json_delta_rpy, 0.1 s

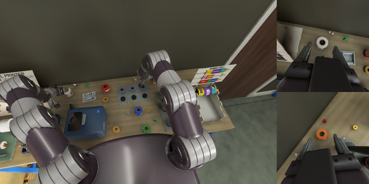R 611 -228 128, 44 -48 -76, -71 -70 2, 69. L 604 438 121, 66 0 -75, 0 -100 0, 71. Base. Camera 14 -10 906, 52 -9 -85, -16 -99 0

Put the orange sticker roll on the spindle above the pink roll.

{"right": {"position": {"x": 2.0, "y": -1.7, "z": -3.8}}}
